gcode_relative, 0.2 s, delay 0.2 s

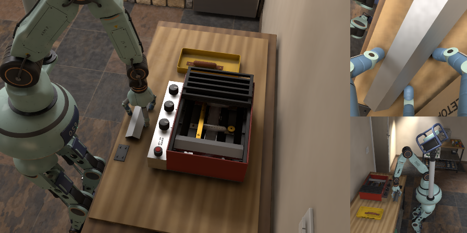R 335 98 866, 0 1 -100, 100 2 0, 80, tips 0 -49 147, 41 24 146, -42 24 146. Base. Camera 634 -758 1954, -12 62 -77, 98 20 0

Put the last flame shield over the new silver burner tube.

G91 G1 X0.0 Y0.0 Z0.0 A0.0 B0.0 C0.0 S70.4
M100 (thumb) 0.0 2.4 0.0
M100 (index) -2.2 -1.6 -0.1
M100 (middle) 2.4 -1.5 0.0
